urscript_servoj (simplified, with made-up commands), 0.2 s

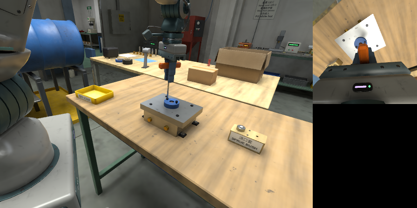R joints 23 23 44 105 -18 59 -148, 516 99 176, 0 0 -100, 6 100 0, 17. Torso joints 511. Base. Camera 215 -352 342, 43 78 -46, 88 -47 4
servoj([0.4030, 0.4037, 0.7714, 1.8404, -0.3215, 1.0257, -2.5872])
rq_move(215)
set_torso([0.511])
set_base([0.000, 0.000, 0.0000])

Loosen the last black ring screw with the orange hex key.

servoj([0.3448, 0.3825, 0.6985, 1.8260, -0.2841, 1.0409, -2.2997])
rq_move(255)
